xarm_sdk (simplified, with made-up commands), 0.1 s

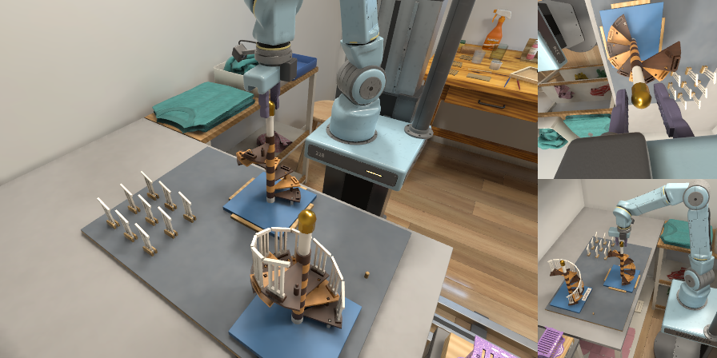R 457 -44 287, -1 0 -100, 99 11 -1, 32. Base. Camera 939 286 566, -63 -45 -64, -57 82 -1
arm.set_servo_cartesian([456.9, -43.9, 287.2, -179.4, 0.2, 96.3])
arm.set_gripper_position(383)
base.move(0.0, 0.0, 0.0)

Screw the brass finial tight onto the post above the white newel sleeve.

arm.set_servo_cartesian([458.2, -48.1, 287.0, -179.4, 0.1, 112.5])
